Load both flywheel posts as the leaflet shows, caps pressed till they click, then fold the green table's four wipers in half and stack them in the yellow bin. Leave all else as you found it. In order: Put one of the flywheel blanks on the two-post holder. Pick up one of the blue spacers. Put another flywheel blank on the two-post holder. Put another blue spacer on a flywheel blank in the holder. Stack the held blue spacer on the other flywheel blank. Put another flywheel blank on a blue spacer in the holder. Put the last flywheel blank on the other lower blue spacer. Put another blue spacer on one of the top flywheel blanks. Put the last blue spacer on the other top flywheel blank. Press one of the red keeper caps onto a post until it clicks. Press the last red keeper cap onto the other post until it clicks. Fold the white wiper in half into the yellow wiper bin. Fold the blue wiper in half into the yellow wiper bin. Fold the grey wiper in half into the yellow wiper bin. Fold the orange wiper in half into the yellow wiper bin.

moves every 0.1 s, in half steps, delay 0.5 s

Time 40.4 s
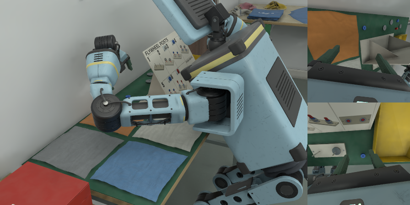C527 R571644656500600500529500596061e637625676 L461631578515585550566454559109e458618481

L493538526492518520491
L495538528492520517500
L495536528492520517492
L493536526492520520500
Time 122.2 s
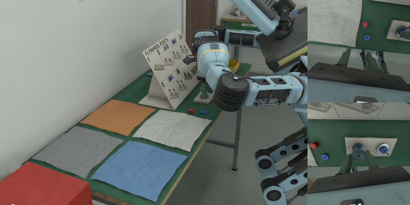C527 R555661608509600498524500597041e580616678 L551646562500600500556500583047e556606486

hold
R500510500
R500520500
R500520500
R500514500
R500510500
R500510500
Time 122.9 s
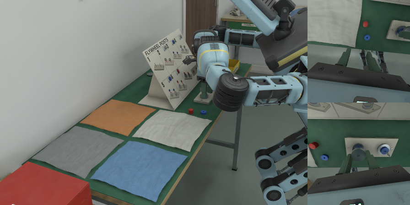C527 R555661608509600498524500597041e580615678 L551646562500600500556500583047e556606486

hold
R500506500
hold
hold
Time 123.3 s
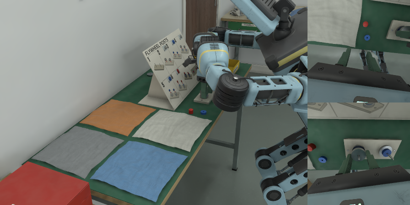C527 R555665608509600498524500597041e580618679 L551646562500600500556500583047e556606486

R500506500500500500517
hold
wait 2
R500500500
hold
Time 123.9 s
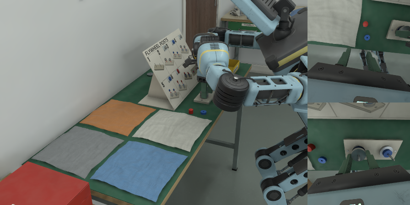C527 R555666608508600498524500597041e580618679 L551646562500600500556500583047e556606486

hold
R500486500
R500470500
R500452500
R502444504
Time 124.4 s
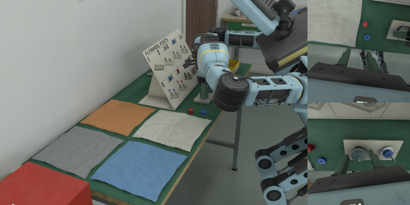C527 R555667608508600498524500597058e580618679 L551646562500600500556500583047e556606486

R511452528501502502500
R522468554502504504500
R528476571502506504500
R528482576502508504500e551486569
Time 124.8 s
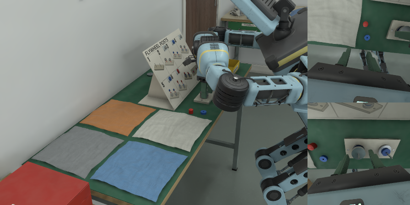C527 R555662608509600498524500597058e580617679 L551646562500600500556500583047e556606486

R529490577502510504500
R529496579502512504500
R530498581502514504500
R528496582502514504500
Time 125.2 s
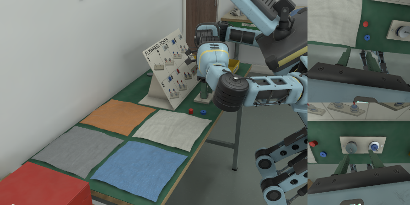C527 R558653616506600498526500597058e583612684 L551646562500600500556500583047e556606486

R528498582502512504500
R530498581504512503500
R529498579504514503500
R529500579502514504500
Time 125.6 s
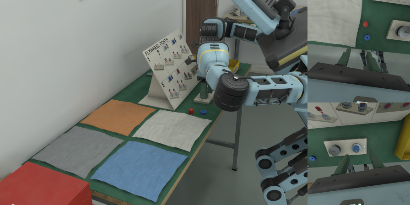C527 R565651633503600499534500594058e595611698 L551646562500600500556500583047e556606486

R530498581502514504500
R529498579502514504500
R528498580502512504500
R528500580504512503500
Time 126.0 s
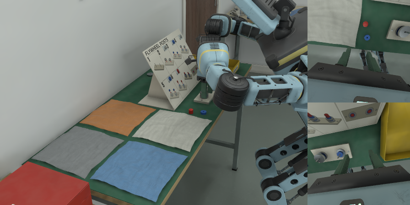C527 R572650651500600501543499590058e611612711 L551646562500600500556500583047e556606486

R528502582504514503500
R527504583504514503500
R526502581503514501500
R526502581501514502500
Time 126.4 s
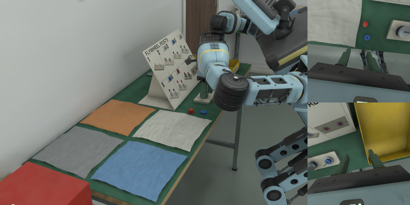C527 R578650669497600502553500585058e630613719 L551646562500600500556500583047e556606486

R526504581502514504500e565506497
R526504581504514503500e559508498
R526504581504512503500e553506494
R524502582504512503500e550502493
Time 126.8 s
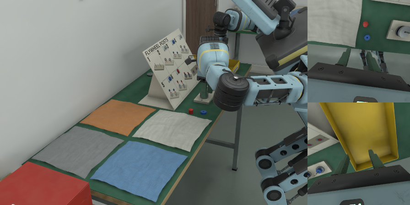C527 R585650687495600505561499579058e649614722 L551646562500600500556500583047e556606486

R526504581504514503500e543504493
R525504579504514503500
R520504564501510502500
R516502546501508502500
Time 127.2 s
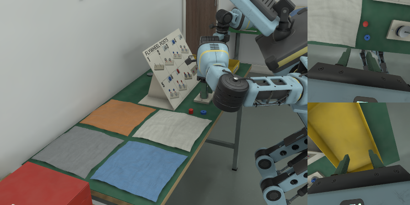C527 R590651705494600507569500572058e663615722 L551646562500600500556500583047e556607486

R507502523
hold
hold
hold
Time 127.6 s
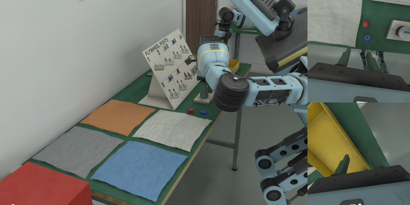C527 R596652721492599509575500566058e673616720 L551646562500600500556500583047e556606486

hold
B500497503
B499493509
R501500502 B499488516
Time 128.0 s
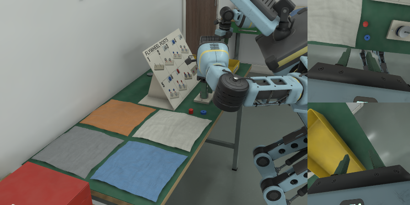C527 R598652727492599510577500563058e676616719 L551646562500600500556500583047e556606486

B499483522
B498479528
B498476533
B498472538
B498469542
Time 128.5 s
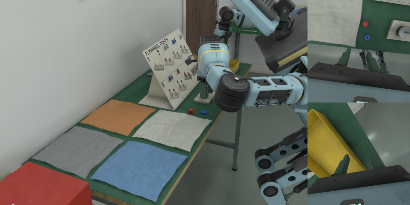C527 R596652728492599510577500564058e674616721 L552646562500600500555500583047e557606486

B498466545
B498465546
B498464548
B498464549
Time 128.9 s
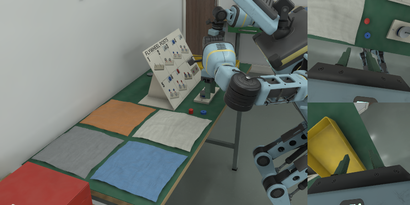C527 R586652730491599509571500570058e664616730 L555646561500600500548500588047e567606486

B498464549
B498464548
B497466546
B497468542
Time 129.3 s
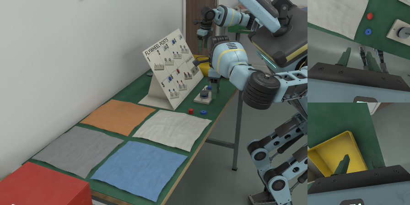C527 R568652733490599508561500579058e645616743 L560646561500600500536500593047e582606488

B498471539
B499474535
B499478530
B498482524
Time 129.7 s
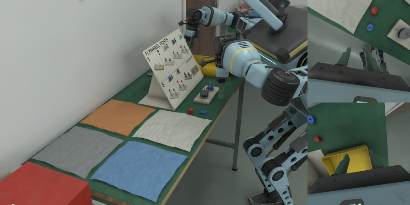C527 R548652732489599506548500588058e623616754 L566646561500600500521500598047e599606493

B498486519
B499491512
B500496506
hold
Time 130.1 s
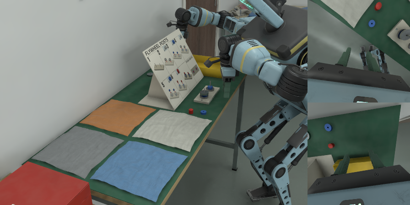C527 R532652730488599505537500593058e604616760 L571646563500600500509500600047e612606498

hold
hold
hold
hold
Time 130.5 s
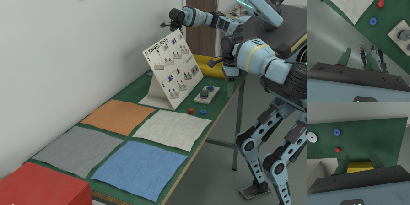C527 R524652728488599504531500595058e594616763 L573646563500600500503500600047e618606502

hold
R491508495500502500500
R479516491500506500500
R465526486500510498500
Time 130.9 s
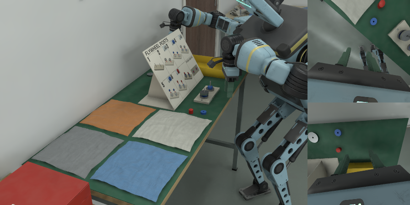C527 R524652727488599504531500595058e594616763 L574646563500600500503500600047e618606502

R458534483500512498500
R454536480498514498500
R456534481498512500500
R457528473500510500500
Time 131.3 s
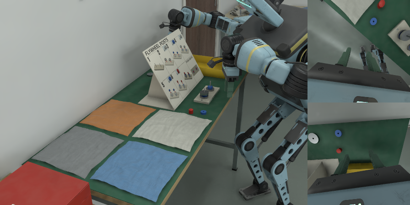C527 R522653727488599504532500595058e593616762 L574646563500600500503500600047e618606502

R460522463500508500500
R463516455
R465512454500502500500
R465512452502502500500
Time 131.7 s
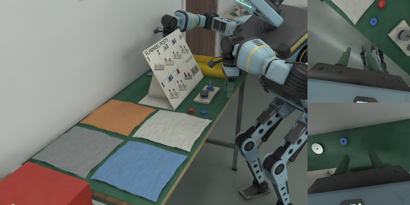C527 R513660723490599504541500591058e584616759 L573646563500600500503500600047e618606502

R466512450502502502500
R468510448500502502500
R468506448
R470506448e456498461
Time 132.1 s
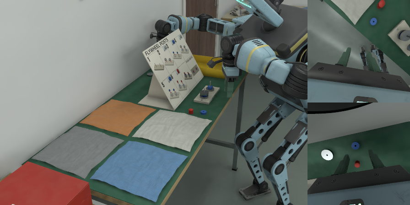C527 R505665716491599505545500589058e574617754 L573646563500600500503500600047e618606502

R472506448e460496461
R477504459
R483504470
R492502485
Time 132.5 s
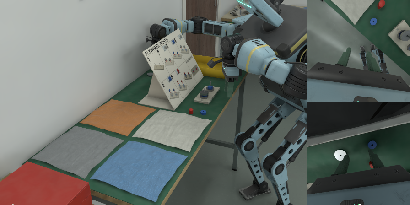C527 R496667704490599505547500588058e564618747 L573646563500600500503500600047e618606502

hold
hold
hold
hold
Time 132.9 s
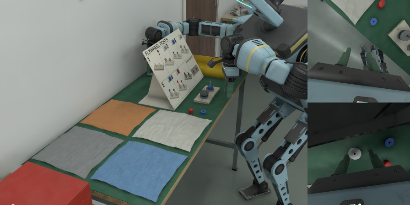C527 R491669694490599505547500588058e556618739 L573646563500600500503500600047e618606502

R494506497
R490514497
R494516497
R498514498
R500512500
R500512500
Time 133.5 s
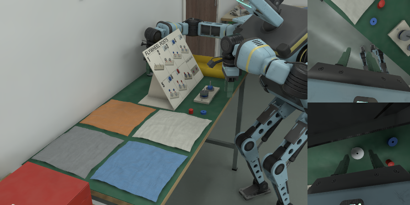C527 R490669693490599505547500588058e554619737 L573646563500600500503500600047e618606502

R500508500
hold
hold
hold
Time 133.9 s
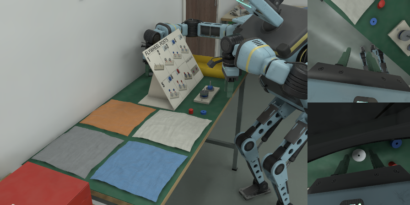C527 R489672692490599505547500588058e554620736 L573646563500600500503500600047e618606502

hold
R500500500500500500495
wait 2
R500500500500500500495
hold
